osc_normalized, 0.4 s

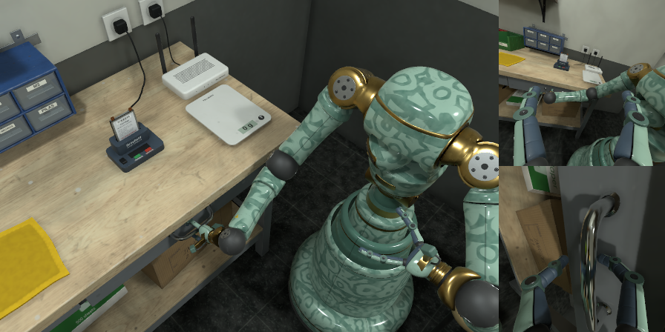R 483 -312 33, 14 -83 -54, 0 -55 84, 30, tips 0 -20 96, 0 21 96. L 364 116 412, -4 -100 -7, -98 2 21, 83, tips 0 50 96, 0 -49 97. Camera 776 216 1021, -44 -46 -77, -72 69 0

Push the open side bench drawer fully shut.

[0.005, -0.097, 0.011, -0.023, 0.000, 0.004, 0.17, 0.000, 0.000, 0.000, 0.000, -0.059, 0.007, 0.002, 0.015, -0.002, 0.000, 0.000, 0.000, -1.00, 0.000, 0.000, 0.000, 0.000, 0.000, 0.000]
